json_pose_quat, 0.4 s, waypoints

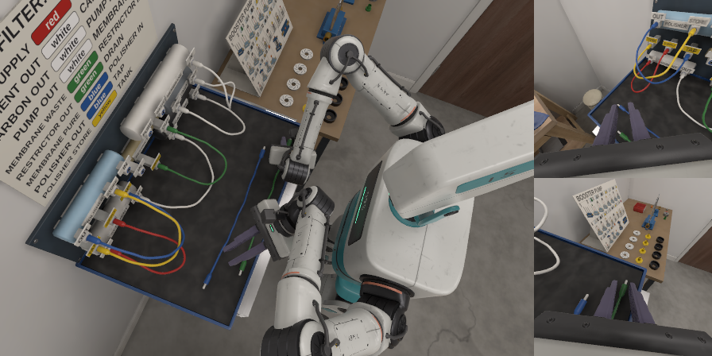R 375 -207 34, 19 -68 -71, -96 -27 0, 27. L 394 216 170, 50 50 -71, 71 -71 0, 24. Base. Camera 343 349 1030, 5 -38 -92, -93 -36 10
{"right": {"position": [0.375, -0.207, 0.034], "rotation": [0.232, 0.737, -0.557, 0.306], "gripper": 0.027}, "left": {"position": [0.394, 0.216, 0.170], "rotation": [0.147, -0.853, -0.355, -0.354], "gripper": 0.024}, "base": [0.000, 0.000, 0.000]}

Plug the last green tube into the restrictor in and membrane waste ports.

{"right": {"position": [0.375, -0.207, 0.016], "rotation": [0.232, 0.737, -0.556, 0.306]}, "left": {"position": [0.395, 0.216, 0.170]}}
